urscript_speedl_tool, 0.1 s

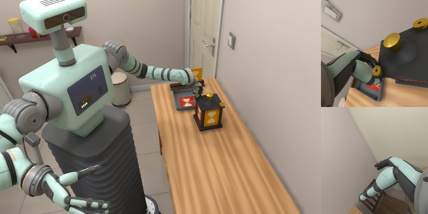R -150 426 270, 90 27 35, 36 -1 -93, 81, tips 13 -10 103, 18 89 104, 3 90 105. L 166 831 1108, 1 100 -1, -65 0 -76, 33, tips 13 -17 104, 20 -62 105, 5 -62 105. Base. Camera 1008, -4 63 77, 100 6 0

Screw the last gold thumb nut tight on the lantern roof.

speedl(in_tool([-0.001, 0.004, 0.004, 0.00, 0.00, 0.00]), a=5) # right
rq_move(0) # right
set_thumb([0.000, 0.000, 0.000]) # right
set_index([0.000, 0.000, 0.000]) # right
set_middle([0.000, 0.000, 0.000]) # right
speedl(in_tool([0.002, 0.004, 0.003, -0.02, -0.01, -1.54]), a=5) # left
rq_move(149) # left
set_thumb([0.000, 0.000, 0.000]) # left
set_index([0.000, 0.000, 0.000]) # left
set_middle([0.000, 0.000, 0.000]) # left
set_base([0.000, 0.000, 0.00])
